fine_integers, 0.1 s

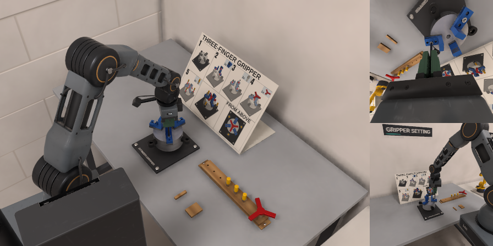R 228 -390 183, 0 0 -100, 94 -33 0, 4. Base. Camera -637 24 1162, 61 -34 -72, -49 -87 -1
22805,-39013,18285,25613,18179,28,442,0,0,0

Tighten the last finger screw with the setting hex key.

22808,-39025,17895,25438,18397,50,0,-6,0,-3
